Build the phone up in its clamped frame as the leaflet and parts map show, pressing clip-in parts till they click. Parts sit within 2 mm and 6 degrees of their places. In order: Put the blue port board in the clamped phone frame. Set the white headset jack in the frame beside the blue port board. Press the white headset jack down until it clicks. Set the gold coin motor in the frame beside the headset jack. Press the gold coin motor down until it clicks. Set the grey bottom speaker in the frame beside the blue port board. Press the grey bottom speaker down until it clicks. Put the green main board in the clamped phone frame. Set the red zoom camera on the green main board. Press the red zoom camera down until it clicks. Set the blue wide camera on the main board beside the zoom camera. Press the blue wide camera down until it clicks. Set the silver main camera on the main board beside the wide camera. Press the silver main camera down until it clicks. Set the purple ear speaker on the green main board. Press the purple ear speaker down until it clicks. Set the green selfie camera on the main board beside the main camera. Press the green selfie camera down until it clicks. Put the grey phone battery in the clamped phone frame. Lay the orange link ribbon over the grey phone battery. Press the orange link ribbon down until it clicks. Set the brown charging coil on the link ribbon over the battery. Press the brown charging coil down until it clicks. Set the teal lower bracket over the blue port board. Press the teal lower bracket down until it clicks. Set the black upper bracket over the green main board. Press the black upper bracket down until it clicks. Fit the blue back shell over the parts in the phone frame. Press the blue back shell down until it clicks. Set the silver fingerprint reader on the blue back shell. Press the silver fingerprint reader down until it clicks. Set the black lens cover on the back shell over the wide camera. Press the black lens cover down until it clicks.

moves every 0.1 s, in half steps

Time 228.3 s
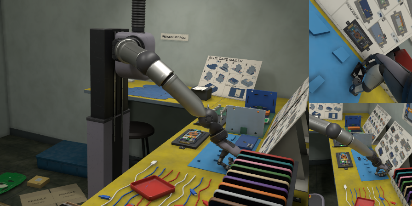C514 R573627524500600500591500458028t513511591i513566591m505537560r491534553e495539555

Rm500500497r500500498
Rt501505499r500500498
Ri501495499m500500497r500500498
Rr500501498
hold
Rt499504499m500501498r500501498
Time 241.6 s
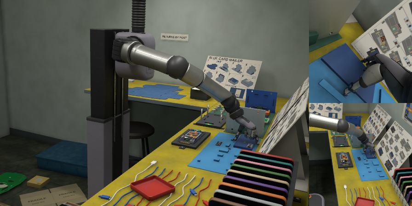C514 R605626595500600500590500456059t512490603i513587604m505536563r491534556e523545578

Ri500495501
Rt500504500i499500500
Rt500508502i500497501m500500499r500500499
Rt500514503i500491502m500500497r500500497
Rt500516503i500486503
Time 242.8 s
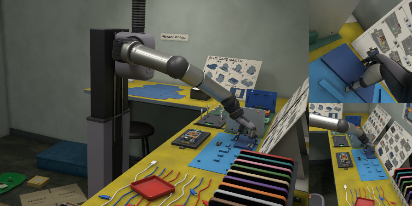C514 R605625595500600500590500456050t512496605i513582606m505537556r491534550e523545578

R499486503
R495472503
R486454503t501514502m500501498r500501498
R458452506
R420464510e455466444
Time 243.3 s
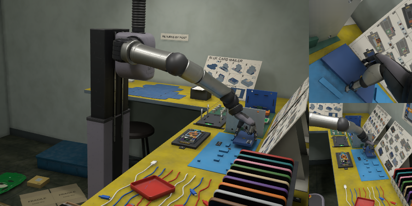C514 R603620595500600500590500456051t512496605i513582606m505537553r491536548e521541575

R383480514e437476431
R356490519e424486427
R341494520
R336496523
R333498522500498500500
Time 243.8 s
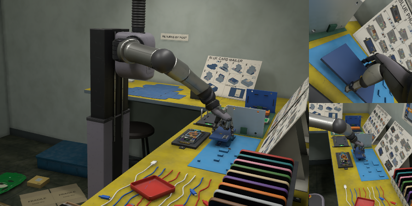C514 R575617598500600500590500457051t513496605i513582606m505538553r491536547e507537562

R336500523e413508451
R353500520
R382502516
R421504512
R457506509
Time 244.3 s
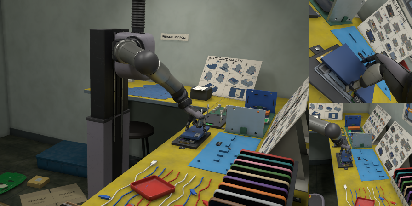C514 R548618602500600500590500457051t513496605i513582606m505538553r491536547e493539554

R480504506
hold
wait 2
R501500502
hold
hold
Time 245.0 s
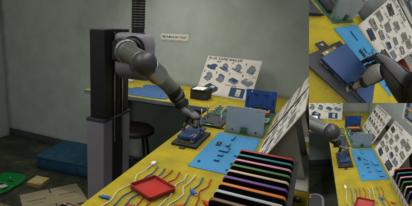C514 R546619602500600500590500457051t513496605i513582606m505538553r491536547e492539554

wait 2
R501502502499502503500
R500504500499504503500
R500508500499504503500
R501510502
R501512502
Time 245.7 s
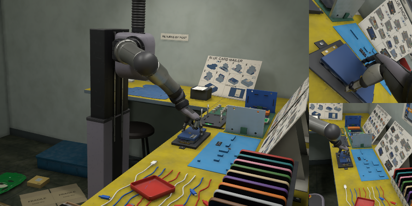C514 R546620602499600500590501456051t513496605i513582606m505538553r491536547e493539554

R501512502
hold
R499506503t501511502i500490502
Rt500504501i500497501
Rt500499500i500501500
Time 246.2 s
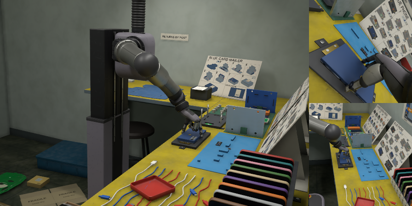C514 R546621602498600500590501456051t513496605i513582606m505538553r491536547e493540554

Rt500499500i500501500
hold
R501494502
R501488502
R501482502
R499480503t501500500i499498500m500499509r500498508
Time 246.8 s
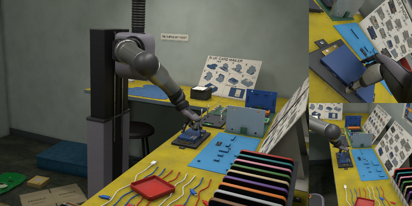C514 R546620602498600500590501456054t512493604i513584606m505538553r491536547e493540554

R499482503i499493495
R499486503501500497500t500506502i499495501
R498490501t499513502i500494501m500501500r501500500
Rt499519503i501491503m500500497
Rt499515502i501488502
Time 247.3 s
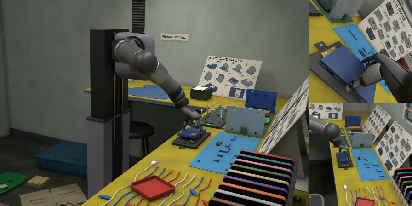C514 R545618602499600500590501456050t512497605i512583606m505537560r492534553e492538554

Ri501484502m500500497r500500498
Rm500500497r499500498
Rr499500498
Ri501486502m500500497r500500498
hold
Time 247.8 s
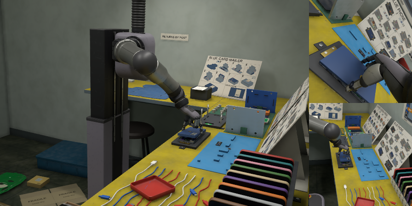C514 R545618602500600500590500456050t512497605i513582606m505537555r492534550e492538554

Rt501513502m500500498r500501498
hold
Ri500486502m500501498r500501498
hold
R502498504499498498500t501507501i500493501m500500499
R505496504499494498500t499500500i501500500m500499501r500500501
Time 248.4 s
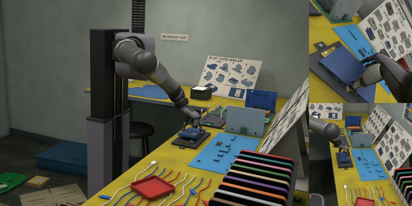C514 R546618602500600500590500456050t512496605i513581606m505538553r492535548e492538554

R505496506500492500500t500499500i500502500
R505496504500492500500t500498500i500502500
R505496504500494500500
R504496503500496500500
Rt500499499i499502499m500500504r500499503
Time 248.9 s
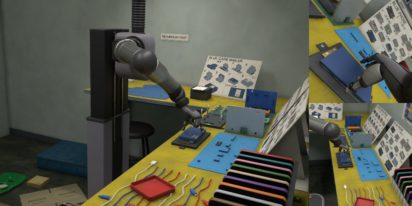C514 R546617603500600500592500460053t512494604i514583606m505537554r492535549e492538554

Rt500498500i499504499m500500505r500499504
Rm500500505r500499505
Rm500500505
Rt501499500m500500504r500500503
hold
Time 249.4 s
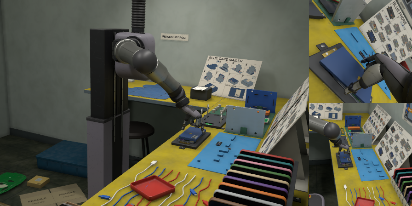C514 R547617603500600500592500460056t512492604i513586605m505536561r492534554e492537554

hold
R497496504500498500500t500499500i500502499
R495494503
R495492503500496500500
R495492503i500503499
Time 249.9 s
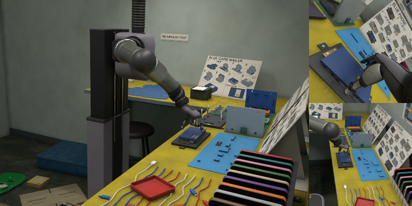C514 R546616603500600500592500462057t513490604i513584605m505536562r492534556e491537553

R497494504
hold
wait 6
R501504502
R501510502
R501516502
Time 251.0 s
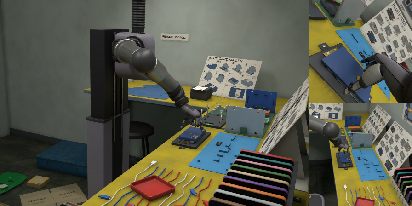C514 R546616603500600500593500462058t513490604i513586605m505536562r492534556e491537553

R499520503
R499518503e504514503
R501512502e502514504
R501506502
R499502503500502500500
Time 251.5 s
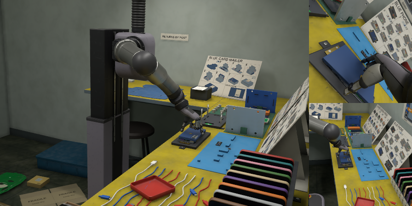C514 R546620603500600500593500462058t513490604i513586605m505536562r492534556e491539554

hold
Rt500506501i500495501
R501500502t500508499i500495500
Ri500496499
Rt500505499i500501499
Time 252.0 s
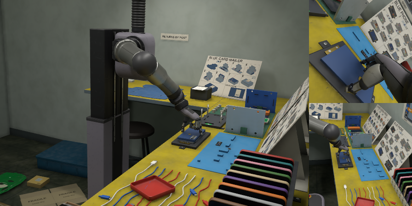C514 R546620603500600501592500461051t513495603i513582606m505536562r492534556e491539554

Rt500506503i500496501m500500499r500500499
Rt500506503i500495502m500500498r500500498
Rt500507501i500490501m500500497
Rt500509499r500500497
Rm500500498
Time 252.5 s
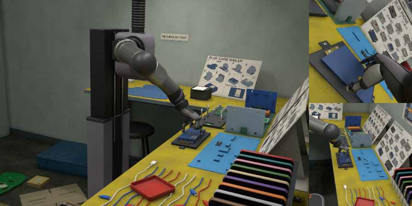C514 R546620603500600501592500461049t513497604i513580606m505536559r492534553e491539554

Rm500500498
Rt500507500r500501499
R501500502t500508500r500501499
hold
Rt500510500i500488502m500501498r500500498
R501496502t500511500i500487502m500500498r500500498
R501494502t501512500i501486502m500500498
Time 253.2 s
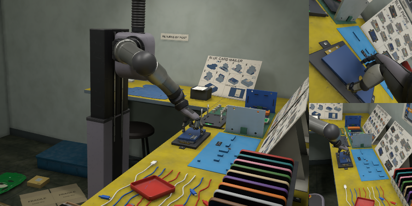C514 R546620603500600501592501461045t513501604i512581606m505537556r492535550e491539554

R500492500499502498500t501513500i501486501m500500498r500501498
R498490501499506498500i501487501
R498492501499508498500m500501498r500501498
R498496501498508501500t500513500
hold
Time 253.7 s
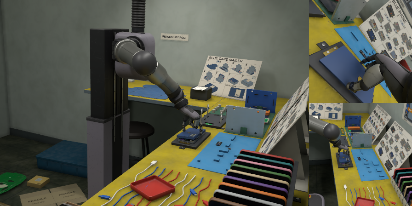C514 R545618603500600500591500458044t513501604i513579606m505538554r492536547e491539554

hold
hold
hold
hold
R504498498503504505500
R505500497506506511500
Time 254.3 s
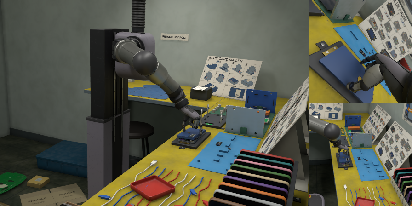C514 R545618602498600501590502456044t513501604i513579606m505538553r492536547e492539554

R505504497506506511500
R504508500505504509500
R503512501
R501514502
hold
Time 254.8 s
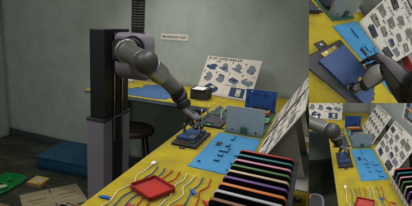C514 R546620602494600503589507454044t512501604i513578606m505538553r492536547e493538554

Rt501511500i500491501
Rt501504500i500497500
Rt500499500i500501500
Rt500498501i500502500
Rt500496501i500503500
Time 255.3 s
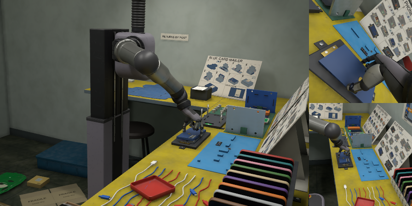C514 R546620602494600503589507454047t512499604i513580606m505538553r492536547e493538554

Rt500496501i500504500
Ri500502500
Rt501497500
Rt501498500
hold
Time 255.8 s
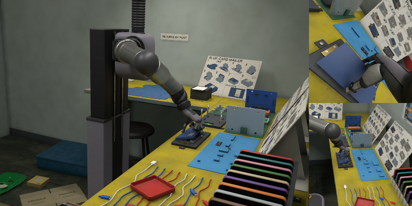C514 R546621602493600503589507454053t512494604i513583606m505538553r492536547e493539554

hold
R501496502
R501492502t501501500
R501486502
R499484503497500499500t501503500i500499499m500499509r500498508
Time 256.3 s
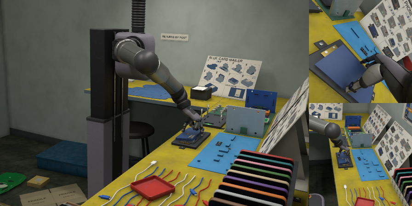C514 R546620602494600503589507454052t513495605i513583606m505538553r492536547e493538554

R499484503497500495500t501506497i500492492
R496488502495500491500t500510492i500490489
R496492502494500489500t500511491i500493493
R496496502495500491500t499507499i500498501m500500499
Rt500500498i500500497m500500501
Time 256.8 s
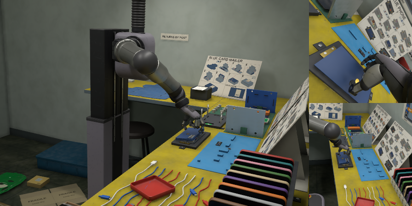C514 R546618602499600500589501454035t513507599i513573599m505537562r492534555e492538554

R499498503t500500498i500500499m500500501
Rt500503497i500496498m500500499r500500499
Rt500501495i500500497m499500500r500500501
Rt499501501i500498499m500500499r500499500
Rt500497498i500502497m500500501r500500501
Rt500499500i500500499
Rt500504499i500496499m500500499r500500499
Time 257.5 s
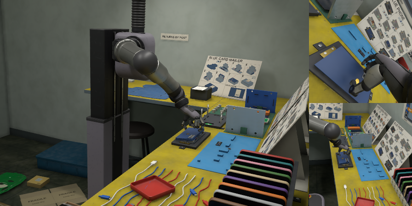C514 R545618602500600500589500454034t513507595i513571594m505537562r492534556e492538554

Rt500501500i500499500m501500500r500500499
Rt500500498i500502500m500500501r500499500
R497498504t500494504i500511509m500500501r500500501
R495498507500496500500t500489509i500516511
R493496508500494500500t502483509
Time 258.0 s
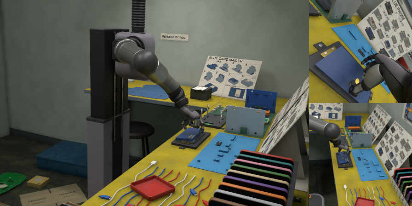C514 R545618602500600500589500454038t513506596i512576599m505537563r492533555e492538554

R493496508i500506502
R495498507500496500500t499493501i500503499
Rt498498500
Rt498499500
Ri500501500
R501500502
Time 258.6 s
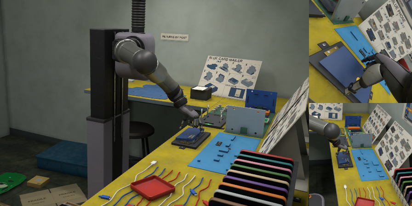C514 R544617603500600500590500457059t512491604i512589604m505537563r492534556e492538554

hold
hold
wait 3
R497504504e496512500
R496510505e497512499
R496516505
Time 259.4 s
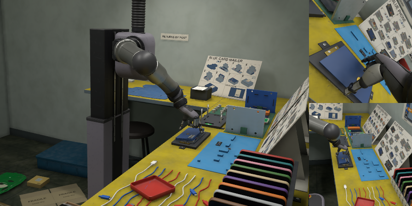C514 R544618603500600500590500457059t512490604i512588604m505537563r492534556e491539554

R497518504
R499516503
R501512502
hold
R501502502
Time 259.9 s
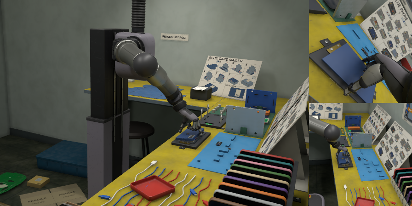C514 R544621603500600500590501457059t512490604i512588604m505537563r492534556e492541554

hold
Rt500503501i500497501
Rt500504501i500496501
Rt500506501
Rt500506499i500493498
Rt500505498i500494497
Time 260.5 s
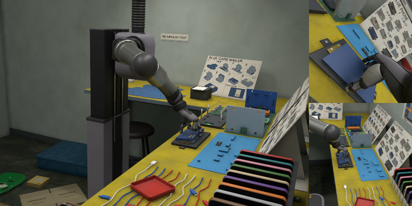C514 R544621603500600500590500457051t512496604i512583604m505537563r492534556e492541554

Rt500502500i500495500
Rt500508503i500493504m500500498r500500498
Rt501514504i501487505m500500497
Rt501517503i501485503r500500497
Rm500500497
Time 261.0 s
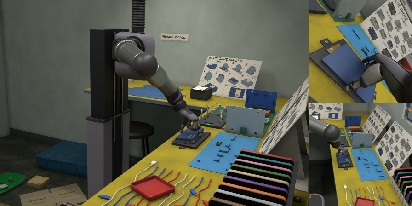C514 R544621603500600500590500457050t513496605i513582606m505537560r492534553e492541554

Rm500500497r500500498
Rr500500498
Rm500500497r500500498
hold
Rm500500497r500500498
R501498502
R501494502
R501488502m500501498r500501498
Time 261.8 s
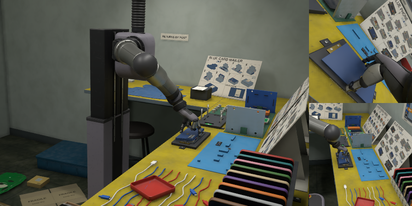C514 R544621603500600500590501457050t513496605i513582606m505537554r492534550e492541554

R503486501
R505488497
R511494494i500491500r500501499
R512496496t500506500
R510498497r500501499
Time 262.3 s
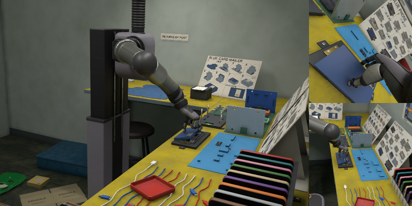C514 R545619603499600500590501457033t513508607i513569607m505538553r492535548e492539554

hold
hold
hold
hold
R503502501495504498500
R504504503492508497500
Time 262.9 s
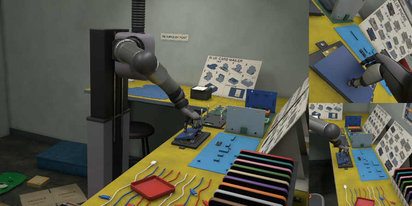C514 R545619602499600500590501457032t513508606i513568607m505538553r492536547e492539554

R504510503492508497500
R504514503494506497500
R501520502t501506500
R498524501497502499500
R498526501
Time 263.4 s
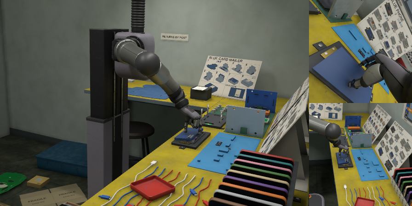C514 R546619603501600497589498454033t510507606i513567607m505538553r492536547e495540555

hold
R499526498t503501500i500503500m500500502r500500502
Rt503492500i500512500m500500505r500498505
Rt503486498i500518498m500498507r500498506
Rt503485498i500516498m500499507r500499507
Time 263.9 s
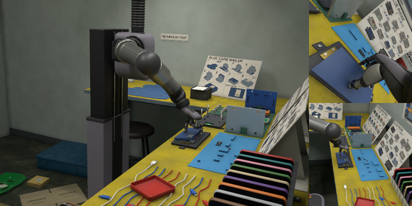C514 R546619603499600497588499453045t510500606i513578607m505537557r492534551e496540555

Rt504489498m500499505
Rt504494499r500500503
R496506502t505498499
R496498502t504501501
R497488504t504504501
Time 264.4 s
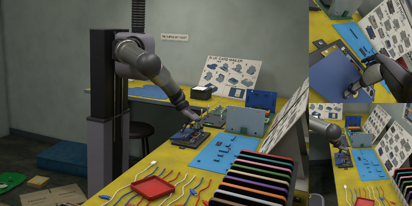C514 R546621602500600496588499453062t512486602i513586605m505536562r492534556e496541555

R499482503t502508503i500495501
R498482501502500499500t500512501i500489494e486496494
R500486500504500500500t498514495i500487490
R497492499507500501500i500493491
Ri500498494
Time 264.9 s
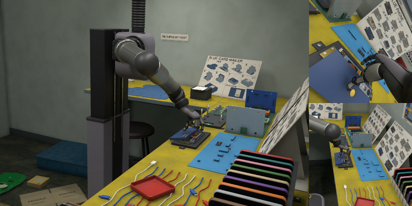C514 R546618602500600498588499453037t511505603i513573597m505536562r492534556e493540554

R500496500504500500500t502500493i500499497
Rt502497491
hold
Rt499500496
Rt500502501i500496499r500500499
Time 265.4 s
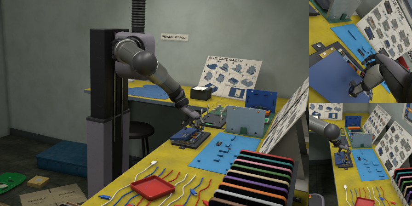C514 R546618602500600500588500453036t512505595i513572594m505536562r492534556e492539554

Rt500501499i500500499
Rt500502500i500498500
Rt500500497i500502500
Rr500500501
hold
R497500504t500495505i500509509
R496500505499500498500t500490510i500514511
R490500507497500495500t502484510
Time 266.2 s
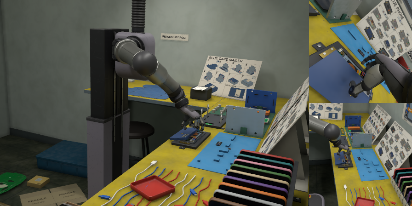C514 R546618602501600500588500453042t513503598i512580601m505536562r492534556e492539554

R481502512494500489500
R474502516492500484500t500494501i500503500
R469502518490500480500t499498500i500503500
R467502519489500479500
R467502519490500480500
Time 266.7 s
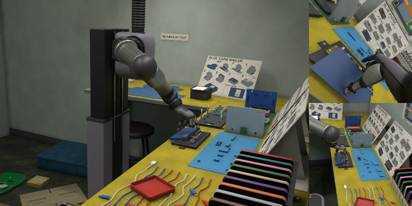C514 R541618604511599495588488454059t513490604i513589604m505536562r492534556e492543554

R472500519491500482500
R481500515494500488500
R488498511
R494500505498500496500
hold
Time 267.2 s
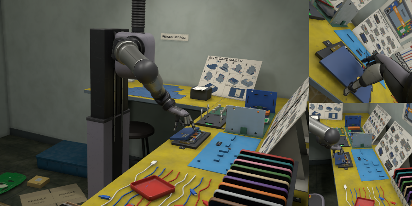C514 R537618606519598490586479454059t513490603i513588604m505536562r492534556e493547555

hold
hold
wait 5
R503504501
R503508501
R504512500
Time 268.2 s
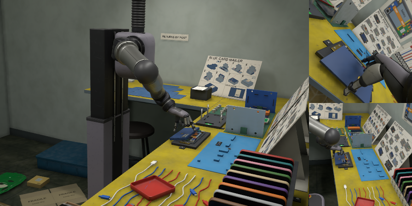C514 R537619606520598490586478454059t513490603i513588604m505536562r492534556e493547556

R504514500502500499500
R504512500
R503510501
hold
hold
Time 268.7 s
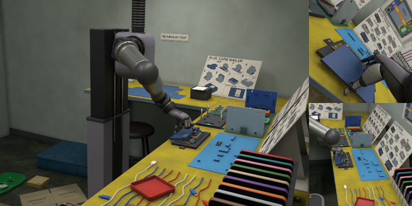C514 R538622606520598491586478454059t513490603i513588604m505536562r492534556e494548556

hold
Rt500505501i500496501
Rt500506501
hold
Ri500494497
R501500502t500498500i500494498
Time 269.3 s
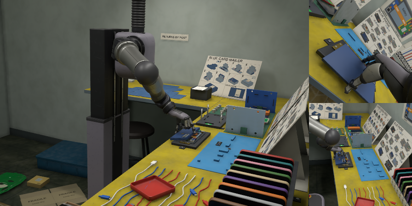C514 R538622606520598491586478454053t513494604i513584605m505536562r492534556e494548556

Rt500503502i500494502r500500499
Rt500511503i500491504m500500498r500500497
Rt500516503i501487504m500500497
Rt500514502i501486502
Rt500514502i501485501m500500497r500500498
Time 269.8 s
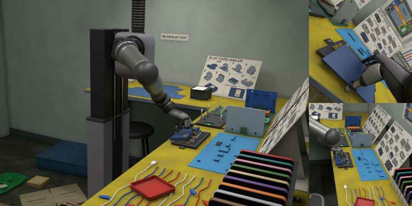C514 R538622606520598491586478454050t513496605i513582606m505536560r492534553e494548556

Rm500500497r500500498
Rr500500498
Rm500500497r500500498
hold
Rm500500497r500500498
R501498502501498502500
R501496502503498505500m500501498r500501498
R503494501506500511500
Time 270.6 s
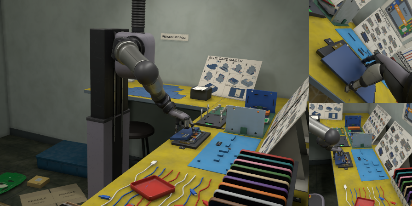C514 R538622606519598492587479454050t513496605i513581606m505537554r492534549e493548556

R505490502507500517500e490482489
R510486497508500520500
R513486495510498524500r500501499
R520486492509498522500
R526488489509496518500
